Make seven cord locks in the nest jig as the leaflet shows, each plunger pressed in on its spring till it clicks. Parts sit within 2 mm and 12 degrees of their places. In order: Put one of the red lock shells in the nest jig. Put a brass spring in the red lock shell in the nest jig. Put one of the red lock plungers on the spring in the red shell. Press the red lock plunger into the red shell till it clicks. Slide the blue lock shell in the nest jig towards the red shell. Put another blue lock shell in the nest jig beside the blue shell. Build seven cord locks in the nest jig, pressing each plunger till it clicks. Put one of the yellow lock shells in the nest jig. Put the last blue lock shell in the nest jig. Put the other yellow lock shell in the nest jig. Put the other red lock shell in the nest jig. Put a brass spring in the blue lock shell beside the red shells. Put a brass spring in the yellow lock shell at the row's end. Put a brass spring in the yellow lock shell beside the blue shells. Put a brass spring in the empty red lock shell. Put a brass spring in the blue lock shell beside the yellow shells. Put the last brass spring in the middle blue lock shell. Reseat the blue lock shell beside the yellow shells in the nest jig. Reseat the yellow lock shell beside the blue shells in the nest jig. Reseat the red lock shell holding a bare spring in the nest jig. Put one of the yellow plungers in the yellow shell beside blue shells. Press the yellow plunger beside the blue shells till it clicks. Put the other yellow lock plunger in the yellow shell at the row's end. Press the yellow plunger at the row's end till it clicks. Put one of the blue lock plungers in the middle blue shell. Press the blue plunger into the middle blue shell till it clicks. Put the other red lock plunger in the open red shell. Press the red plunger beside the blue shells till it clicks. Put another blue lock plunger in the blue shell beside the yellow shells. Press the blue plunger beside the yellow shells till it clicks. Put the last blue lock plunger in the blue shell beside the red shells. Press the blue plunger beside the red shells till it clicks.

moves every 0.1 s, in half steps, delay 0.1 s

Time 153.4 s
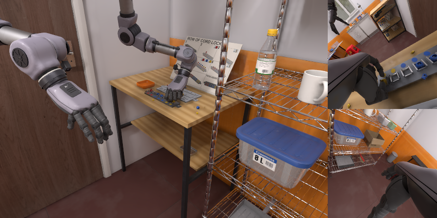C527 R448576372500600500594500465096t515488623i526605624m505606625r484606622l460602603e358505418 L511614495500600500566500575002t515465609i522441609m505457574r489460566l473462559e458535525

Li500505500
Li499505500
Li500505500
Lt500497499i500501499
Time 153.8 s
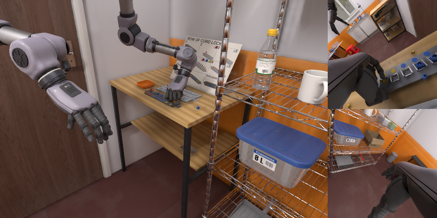C527 R448576372500600500594500465096t515488623i526605624m505606625r484606622l460602603e358505417 L511614495500600500566500575002t516468609i521446610m505457574r489460566l473462559e458535525

Lt500494498i500502498m500500498r500500499l500500498
Li500502498m500500497r500500497
Lm500500497l500500497
Lt501497499m500500497r500500497
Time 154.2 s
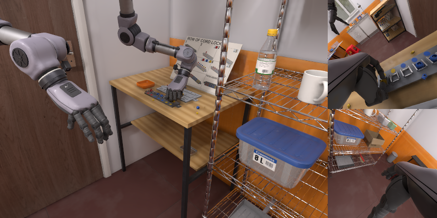C527 R448576372500600500594500465096t515488623i526605624m505606625r484606622l460602603e358505417 L511614495500600500566500575001t515467609i521447609m505457573r489460565l473462558e458535525

Lm500500497r500499498l500500498
Lr500499498l500499498
Li500502499l500499499
Lt500499500i500501500m500500501r500501500l500500501
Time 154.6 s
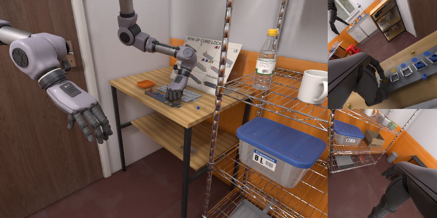C527 R448576372500600500594500465096t515488623i526605624m505606625r484606622l460602603e358505417 L511614495500600500566500575001t515467609i521447609m505456569r488459561l473462556e458535525

Lt500501500i500499500r500501501
hold
Lt500502500i500498500
Lt500502500i500496500m500500501r500500501l500500501
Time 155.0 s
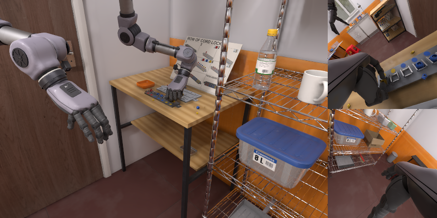C527 R448576372500600500594500465096t515488623i526605624m505606625r484606622l460602603e358505418 L511614495500600500566500575001t515468609i521446609m505456570r489460562l473462556e458535525

Lt500505500i501492500m500500503r500500503l500500502
Lt500503499m500500503r500500503
Lt500501499m500500503r500500503l500500502
Lt500499500i500498500
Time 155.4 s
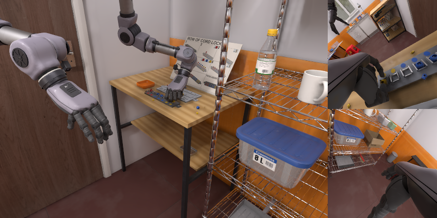C527 R448576372500600500594500465096t515488623i526605624m505606625r484606622l460602603e358505418 L511614495500600500566500575009t515472609i522439609m505457572r489460564l473462558e458535525

hold
L500496500t500499500
L500490500t500499500
L500484500
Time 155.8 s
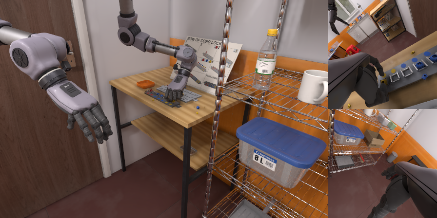C527 R448576372500600500594500465096t515488623i526605624m505606625r484606622l460602603e358505418 L511613495500600500566500575009t515471608i522437609m505457574r489460566l473462559e458535525

L500478500
L500480500
L500486500
L500492500
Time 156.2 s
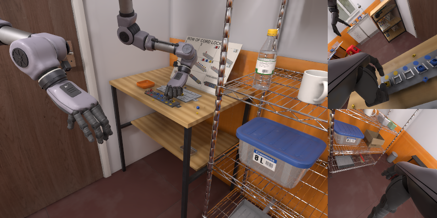C527 R448576372500600500594500465096t515488623i526605624m505606625r484606622l460602603e358505417 L511609495500600500566500575008t515470608i522437609m505457574r489460566l473462559e457534527

hold
hold
hold
L502508500497502506500
L504514503494502511500
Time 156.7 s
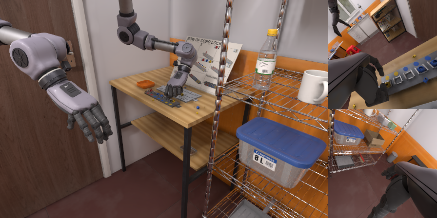C527 R448576372500600500594500465096t515488623i526605624m505606625r484606622l460602603e358505417 L511609495500600500566500575008t515470608i522437609m505457574r489460566l473462559e456534528

L506516503492500511500
L504516503492500511500
L500514500
L500510498
